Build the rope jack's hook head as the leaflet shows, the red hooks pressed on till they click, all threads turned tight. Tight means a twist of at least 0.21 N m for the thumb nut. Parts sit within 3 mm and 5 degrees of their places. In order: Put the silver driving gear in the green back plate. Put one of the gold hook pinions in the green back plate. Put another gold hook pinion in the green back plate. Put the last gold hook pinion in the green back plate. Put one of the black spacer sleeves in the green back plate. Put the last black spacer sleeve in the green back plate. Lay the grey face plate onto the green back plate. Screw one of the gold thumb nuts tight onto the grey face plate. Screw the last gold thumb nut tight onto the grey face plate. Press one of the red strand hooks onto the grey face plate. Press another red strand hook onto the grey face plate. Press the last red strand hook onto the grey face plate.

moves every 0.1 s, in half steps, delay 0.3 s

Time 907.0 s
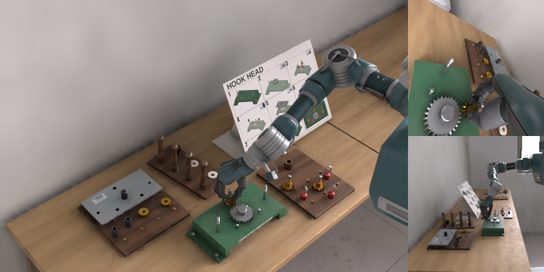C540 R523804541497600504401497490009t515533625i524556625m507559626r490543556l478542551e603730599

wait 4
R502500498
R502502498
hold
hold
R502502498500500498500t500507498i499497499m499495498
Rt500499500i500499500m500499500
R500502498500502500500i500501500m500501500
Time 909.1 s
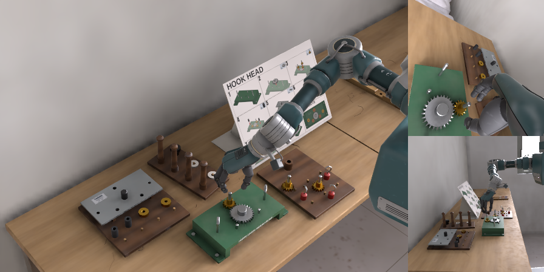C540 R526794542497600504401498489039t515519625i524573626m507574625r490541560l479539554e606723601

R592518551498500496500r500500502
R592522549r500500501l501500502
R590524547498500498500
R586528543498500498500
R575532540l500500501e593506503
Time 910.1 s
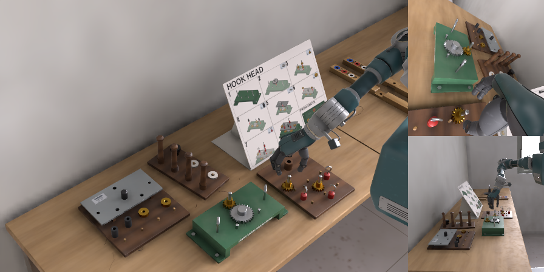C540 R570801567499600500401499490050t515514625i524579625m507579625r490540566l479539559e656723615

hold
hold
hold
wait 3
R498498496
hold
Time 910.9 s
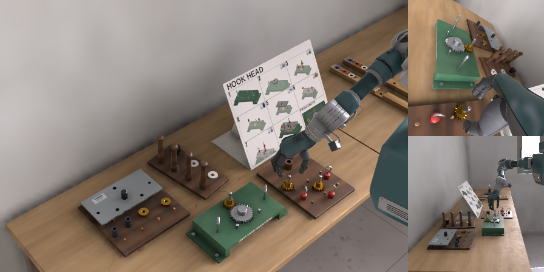C540 R571803567500600500401500490050t515514625i524579625m507579625r490540566l479539559e657724615

R500498498
hold
R502502498t500503500i500497500m500497500
R500512498t500505500i500495500m500495500
R500522498t500505500i500495500m500495500
R500530498t500505500i500495500m500495500
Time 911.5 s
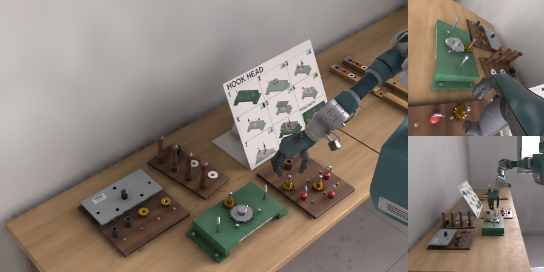C540 R571802567500600500401500490050t515514625i524579625m507579625r490540566l479539559e657724615

R500534498t500505500i500495500m500495500
R500536498t500505500i500495500m500495500
R500532498t500505500i500495500m500495500
R502526496t500505500i500495500m500495500
R502520496t500506500i500495500m500495500
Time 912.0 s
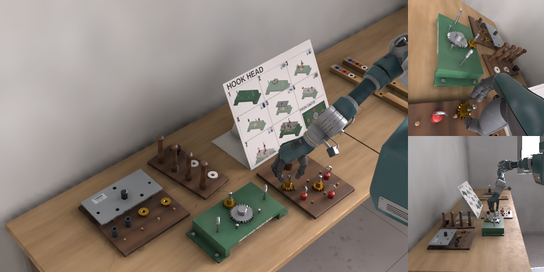C540 R570809568500600500401500490034t515521625i524571625m507571625r490540566l479539559e656727614

R500512498t500506500i500494500m500495500
R500504498t500506500i500494500m500495500
Rt500506500i500494500m500495500
Rt500506500i500494500m500495500
Rt500501500i499498500m500495500
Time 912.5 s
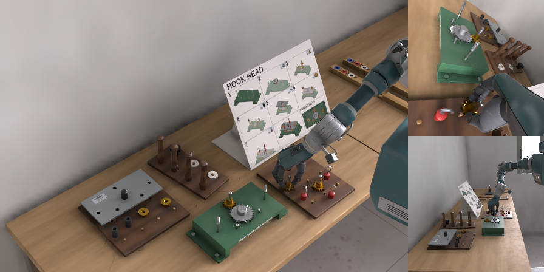C540 R570815568500600500401500490018t515530625i524563626m507563625r490540566l479539559e655731614

Rt500505498i499497499m500498499
Rt501511497i499495498m499497498r500500498l500500499
Rt501517495i499493498m499495497r500500497l501500497
Rt501517494i498492497m499494497r500500497
Rt501516495i498491497m500493497r500500497l501501497
R500496498r500500497
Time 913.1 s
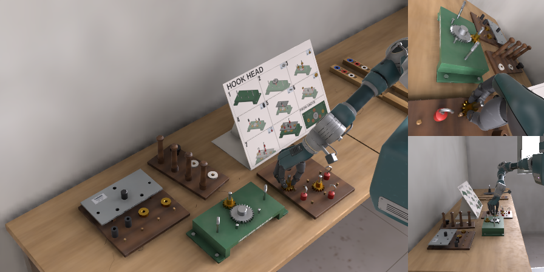C540 R570815568500600500401500490010t515533625i524559626m506559625r490540565l478539559e655731614

R500486498r500500497l500500498
R500472496t502516495r500500497l500500498
R502450496
R501432492500502500500r500501497l500501498e510456503
R503428468500510500500
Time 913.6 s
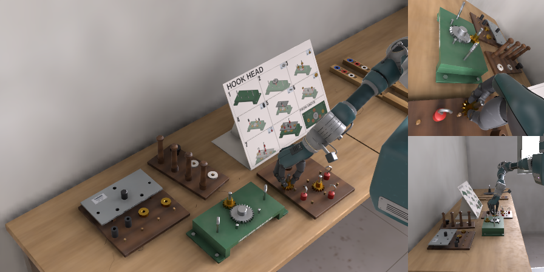C540 R570813568500600500400500490009t515534625i524558626m506559625r490540560l479540555e656731614

R505436437500518500500
R507462409500524500500r500501499l500501499
R504484397500528498500
R484498397500530500500
R460500405500532500500i498491497r499501499l500501499
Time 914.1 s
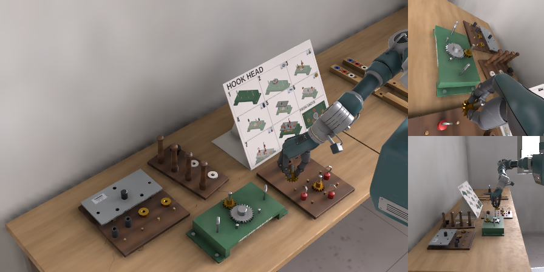C540 R571797559500600500400500499009t515534625i524558626m506559625r490541557l478541552e655725615

R432502427502532500500
R414502451502530500500
R407506469500526500500
R416508479500522500500
R441512487500516500500
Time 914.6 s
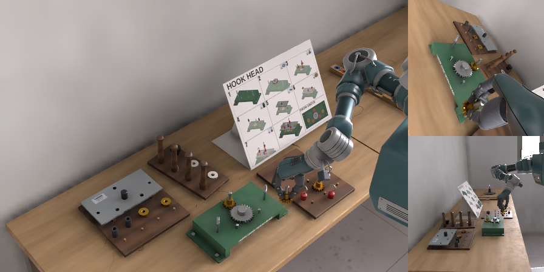C540 R561797537500600500404500526009t515534625i524558626m506559625r490542556l478542551e622737608

R467512493500508502500
R486510497502504502500
R494504496
R496502496
hold
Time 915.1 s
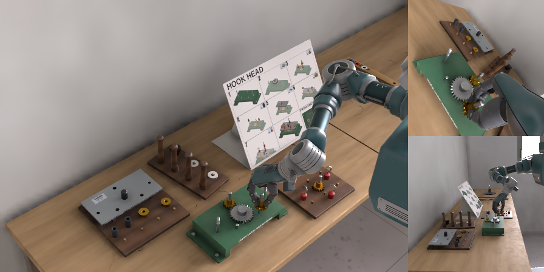C540 R546800533500600500408500540009t515534625i524558626m506559625r490542556l478542551e605741598

hold
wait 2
R502504500498508502500
R504510500496512504500
R504512500498510504500
R502512498
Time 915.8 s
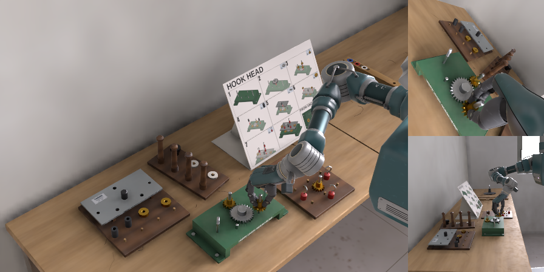C540 R545801533500600500409500541009t515534625i524558626m506559625r490542556l478542551e604741597

R500514498
R500514496
R502516496
R502514496
R502510498t503515495i497490496r500501500
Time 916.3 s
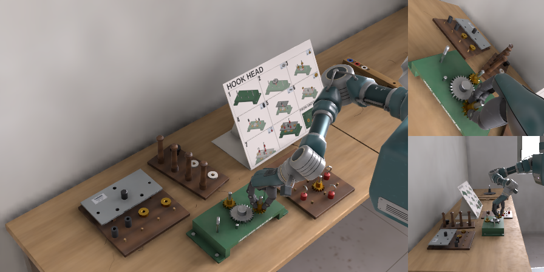C540 R545804534497600499411498546009t515534625i524558626m506559625r490542556l478542551e605744596

hold
hold
Rt502511497i499492498m500494498
Rt500504499i500497499m500498499
R500500498500502500500t500499500i500501500m500501500
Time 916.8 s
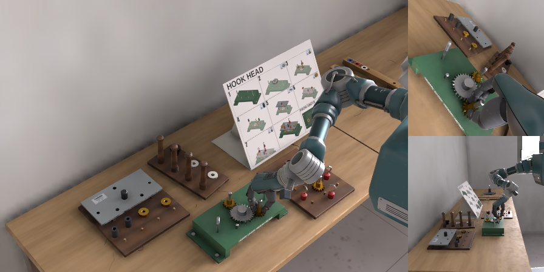C540 R545807534497600499411498546009t515535625i524559626m506559625r490543556l478542551e605746596

Rt500499500m500501500
R500492496500500500500t500498500i499502500m500502500
R500480496500498500500t500498500i500502500m500502500
R500466498t500495500i500505500m500505500r500499501l500499501
R500460498t500493499i500507499m500508499r500500503l501498504
R500464498m500506499r500499504l500499503
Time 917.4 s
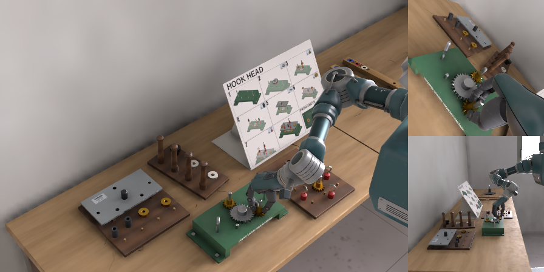C540 R545807534497600499412498547013t515533625i524561626m506560626r490543556l478542551e605746596

R500474498t500497500m500503500r500499503l501498505
R500486498r500497504l500500503
Ri500499500r500498504l500500503
Ri500499500l500500502
Rr500500502
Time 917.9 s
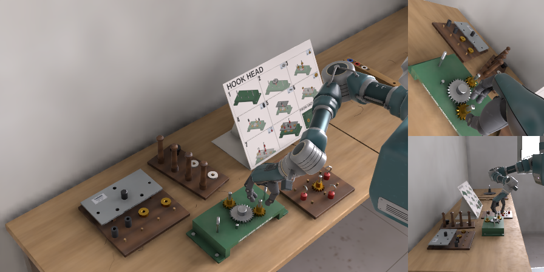C540 R545798534497600499411498546028t515525624i524569625m506569625r490542560l478540555e604741597

R502496496t500497500i500503500m500502500r500500502l501500501
R502482496t500492500i500508500m500508500l501500501
R504468500t500489500i500511500m500510500
R519462513500492500500t500492500r500501501l500499501
R542464527500484498500
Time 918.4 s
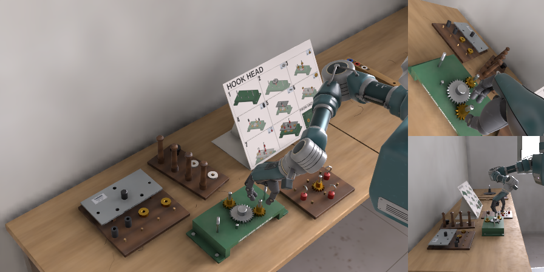C540 R545797534497600499411498546031t515524625i524570625m506570625r490540565l478540558e604741597

R566482543500476498500
R578502552502472498500
R583516556502468500500
R582518554500466500500
R582520552500466498500
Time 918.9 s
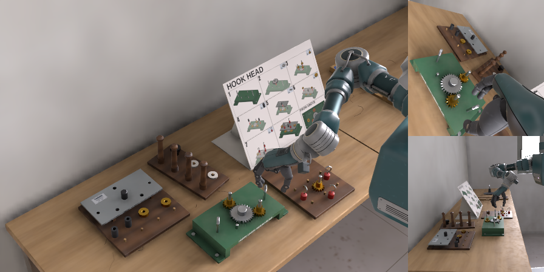C540 R555790541498600499406499534050t515514625i524579625m506579625r490540566l478539560e614734605

R580520552500466498500
R580522552502466498500
R580522554502468500500
R576524552500470500500
R568526545500474498500
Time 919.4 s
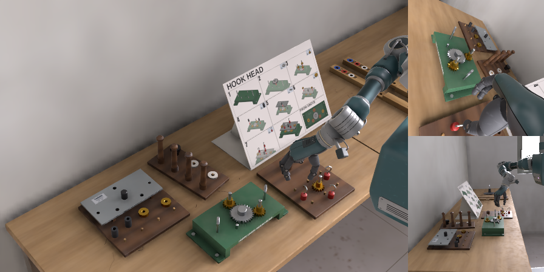C540 R577795555499600499400499505050t515514625i524579625m506579625r490540566l478539560e652730614

R547524530500482500500
R527520516500490500500
R513514507
R504506502502498498500
hold
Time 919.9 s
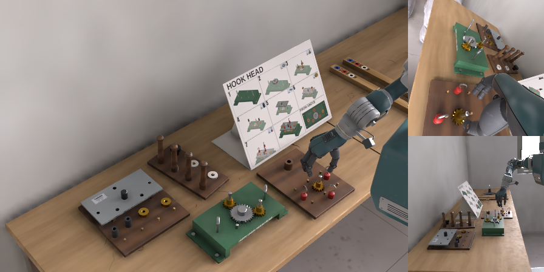C540 R593801567499600500402499483050t515514625i524579625m506579625r490540566l478539560e684725608

hold
R502510496t500504500i500497500m500497500e500496502
R502522496500500502500t500507500i500495500m500495500
R500532496i500495500m500495500
R502536496t500505500i500495500m500495500
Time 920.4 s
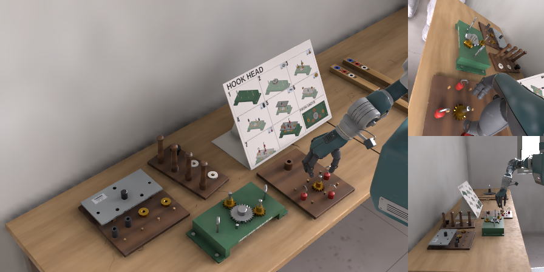C540 R594803568500600500402500481050t515514625i524579625m506579625r490540566l478539560e686725608

R502536496t500505500i500495500m500495500
R502532496i500495500m500495500
R500526496t500505500i500495500m500495500
R500520498t500505500i500495500m500495500
Rt500505500i500495500m500495500
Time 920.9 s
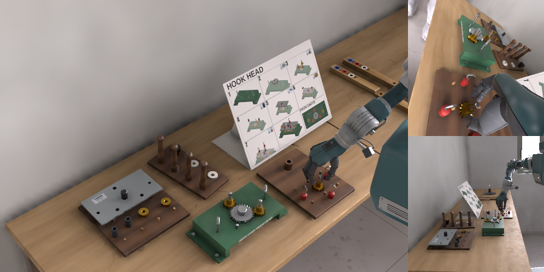C540 R594811567500600500402500481033t515523625i524571625m506571625r490540566l478539560e683727609

Rt500505500i500495500m500495500
R500500496t500505500i500495500m500495500
Rt500505500i500495500m500495500
Rt500506500i500495500m500495500
Rt500501500i500495500m500494500
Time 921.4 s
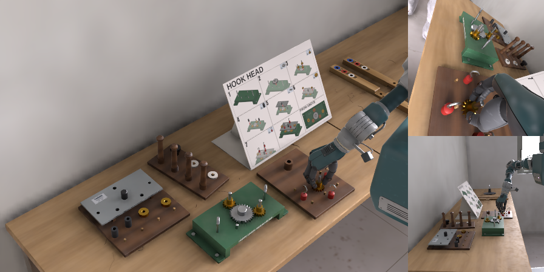C540 R594815567500600500402500481018t515530625i524563625m506563625r490540566l478539560e682729609

Rm500500499
Rt500508497i499498499m500497498r500500499
Rt501515495i499497498m500495497r500500497l501500498
Rt501517495i499496498m500494497
R500496496t501512497m500494498r500500497l501501497
